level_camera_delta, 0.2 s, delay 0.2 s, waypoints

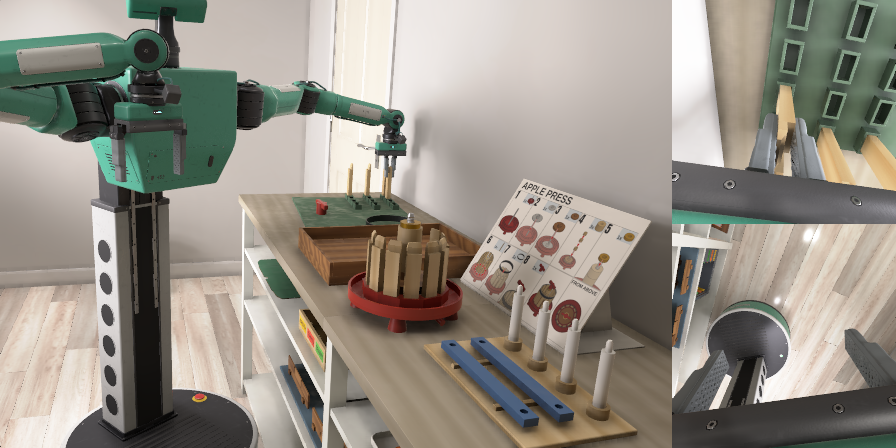R -323 209 1102, 0 100 0, -64 0 -77, 110. L 222 410 2329, 1 100 0, -99 1 -17, 13. Base. Camera 530, 1 26 97, 100 -5 0

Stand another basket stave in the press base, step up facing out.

R500500500500500500500 L500492500500499500487 B499499500
